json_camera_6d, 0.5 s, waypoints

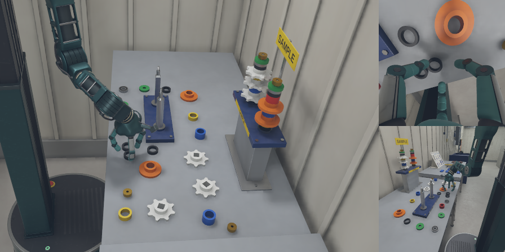R -216 85 1388, -9 79 61, -68 40 -61, 61, tips 0 -39 152, 33 19 153, -33 19 153. Base. Camera 995, 9 -78 -62
{"arm": {"position": [-0.216, 0.085, 1.388], "rotation": [0.731, 0.468, -0.497, -0.677, 0.405, -0.615], "gripper": 0.061, "thumb": [0.000, -0.039, 0.152], "index": [0.033, 0.019, 0.153], "middle": [-0.033, 0.019, 0.153]}, "base": [0.000, 0.000, 0.000]}

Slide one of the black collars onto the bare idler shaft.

{"arm": {"position": [-0.207, 0.051, 1.403], "rotation": [0.830, 0.400, -0.389, -0.551, 0.477, -0.685], "gripper": 0.062, "thumb": [0.000, -0.040, 0.152], "index": [0.034, 0.019, 0.153], "middle": [-0.034, 0.019, 0.153]}, "base": [0.000, 0.000, 0.000]}
